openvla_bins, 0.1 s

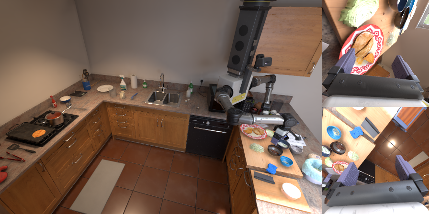R 839 231 1160, -1 84 54, -84 29 -46, 94. L 1168 154 1833, -28 92 -26, -31 -34 -89, 94. Base. Camera 1280, 1 -84 -54

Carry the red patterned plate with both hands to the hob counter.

128 128 128 128 128 128 255 123 119 138 125 127 132 255 128 128 128
